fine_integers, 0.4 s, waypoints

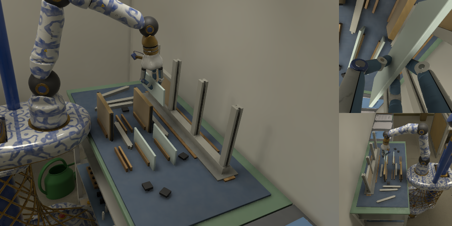R 474 -100 253, 17 0 -99, 99 0 17, 1, tips 0 -15 145, 6 2 145, -4 2 146. Base. Camera -43 -1129 818, 43 74 -51, 89 -46 9
47390,-9991,25256,21289,21346,1763,123,0,-1534,14494,555,227,14510,-397,215,14599,0,0,0

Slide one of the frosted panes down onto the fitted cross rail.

53561,-3878,31431,21271,21356,1820,3857,0,1331,12570,-2795,-1659,11031,3096,-1796,10899,0,2,0
